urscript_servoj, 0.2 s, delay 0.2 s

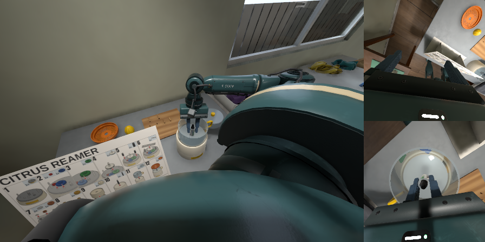R joints 33 77 -44 122 -90 89 -101, 307 -315 948, -20 17 -97, 63 78 1, 24. L joints 114 45 -86 72 -79 115 -150, 505 314 1252, 0 0 -100, 0 -100 0, 110. Torso joints 456. Base. Head -42 48. Camera 88 -53 1383, 50 -45 -74, -67 -74 0
servoj([0.5781, 1.3515, -0.7749, 2.1257, -1.5659, 1.5540, -1.7703]) # right
rq_move(199) # right
servoj([1.9957, 0.7826, -1.5018, 1.2603, -1.3802, 2.0100, -2.6093]) # left
rq_move(0) # left
set_torso([0.456])
set_base([0.000, 0.000, 0.0000])
set_head([-0.7339, 0.8381])

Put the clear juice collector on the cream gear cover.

servoj([0.5829, 1.3374, -0.7760, 2.1174, -1.5718, 1.5619, -1.7675]) # right
rq_move(254) # right
set_base([0.000, 0.000, -0.0001])
